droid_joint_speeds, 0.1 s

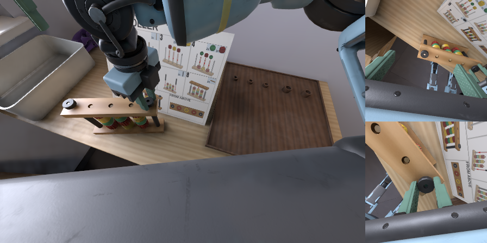R joints 143 3 -97 96 -70 83 31, 414 69 931, 0 0 -100, 86 -51 0, 29. L joints 150 47 -89 89 -67 115 -133, 498 295 1085, -9 0 -100, 0 -100 0, 110. Torso joints 323. Base. Head -6 63. Camera 203 -6 1203, 45 -4 -89, -10 -100 0

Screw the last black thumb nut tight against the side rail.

[0.24, -0.04, -0.25, 0.03, 0.20, -0.25, 1.97, 0.82, -0.01, 0.01, 0.00, 0.01, 0.00, -0.01, 0.00, 0.00, 0.005, 0.000, 0.000, 0.00, 0.00, 0.00]
